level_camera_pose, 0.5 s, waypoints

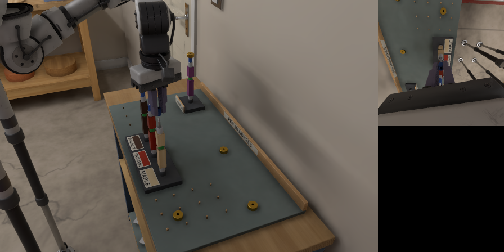R -76 434 678, 0 100 0, -81 0 -59, 12. Base. Camera 685, 0 58 81, 100 0 0
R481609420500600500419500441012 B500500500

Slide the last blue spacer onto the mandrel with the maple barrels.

R481616419500600500419500441000
